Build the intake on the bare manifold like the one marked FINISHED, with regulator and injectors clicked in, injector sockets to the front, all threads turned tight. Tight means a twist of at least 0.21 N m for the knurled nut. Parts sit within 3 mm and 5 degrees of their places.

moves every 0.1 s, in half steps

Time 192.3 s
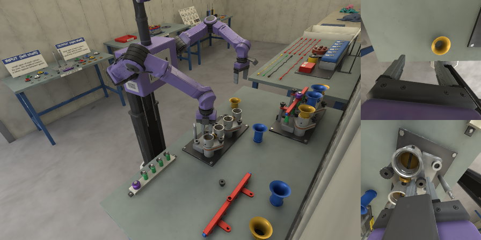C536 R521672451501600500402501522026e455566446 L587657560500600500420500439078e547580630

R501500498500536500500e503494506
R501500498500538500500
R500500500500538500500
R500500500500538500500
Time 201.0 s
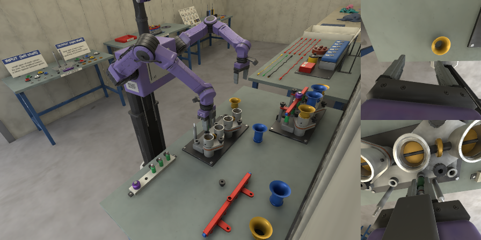C536 R523676464500600500434500425020e464561459 L587657560500600500420500439078e547580630

R500514500
R500514500
R500514500
R500512500
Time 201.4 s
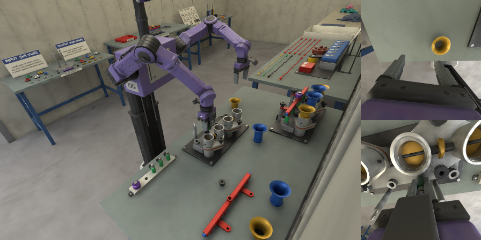C536 R523678464500600500434500425020e465562459 L587657560500600500420500439078e547580630

R500514500
R500518500
R500524500
R500528500
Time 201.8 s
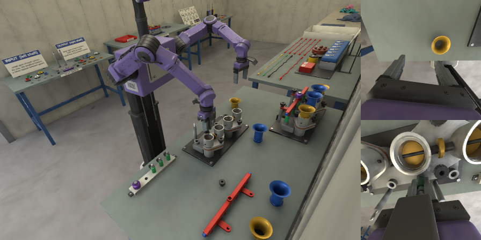C536 R523678464500600499434500425020e465563459 L587657560500600500420500439078e547580630

R504502497
R503500499
R503500499500500500500
hold
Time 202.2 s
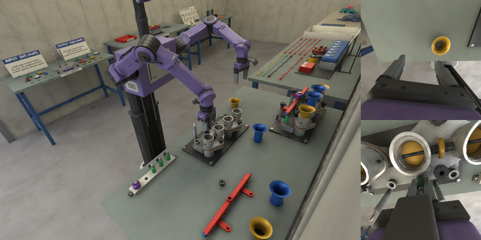C536 R523678464500600500434500425020e465562460 L587657560500600500420500439078e547580630

hold
hold
R500498500
R500494500
hold
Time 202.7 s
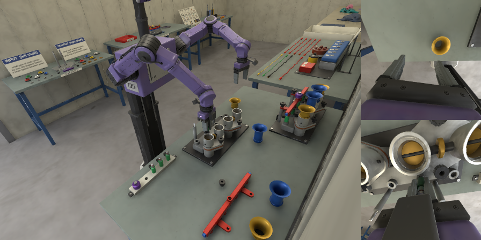C536 R523678464500600500434500425020e465562460 L587657560500600500420500439078e547580630

hold
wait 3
R500498500
hold
hold
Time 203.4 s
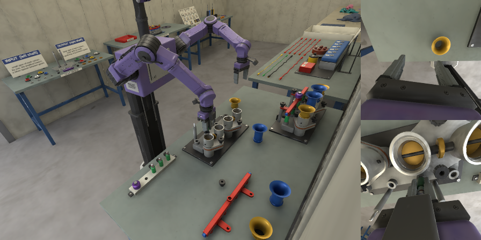C536 R523678464500600500434500425020e465562460 L587657560500600500420500439078e547580630

hold
R500500500
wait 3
R500500500500500500512
hold
hold
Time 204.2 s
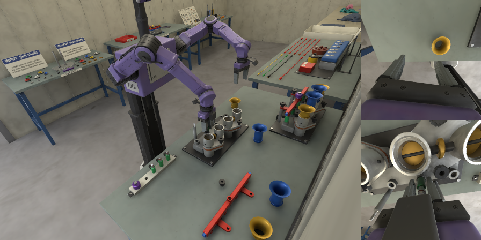C536 R523678464500600500434500425032e465562460 L587657560500600500420500439078e547580630

hold
R498494499
R499472502
R500446500
R500424500
